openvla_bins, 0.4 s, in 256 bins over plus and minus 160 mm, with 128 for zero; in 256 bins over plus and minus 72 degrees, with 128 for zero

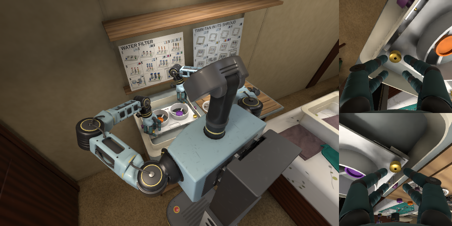R 115 -93 1115, 34 79 51, 57 -60 55, 30, tips 19 -23 131, 19 23 131, -19 23 131, -19 -23 131. L -88 108 949, 24 74 63, 49 -65 58, 30, tips 19 23 131, 19 -23 131, -19 -23 131, -19 23 131. Base. Camera 828, -6 -69 -72

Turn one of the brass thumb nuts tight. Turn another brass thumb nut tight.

129 124 137 125 78 78 69 128 128 128 128 128 128 128 128 128 128 128 128 126 116 129 125 87 53 69 128 128 128 128 128 128 128 128 128 128 128 128 128 128 128
